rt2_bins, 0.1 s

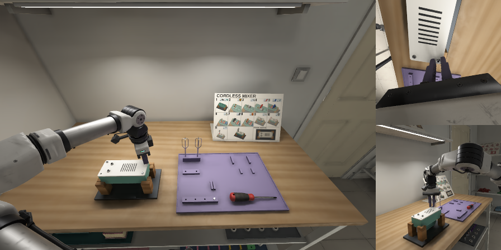R 693 62 142, 0 0 -100, 98 17 0, 13. Base. Camera 254 -21 632, 78 -19 -60, -24 -97 0

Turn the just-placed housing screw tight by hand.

0 127 128 128 129 128 136 224 128 128 128
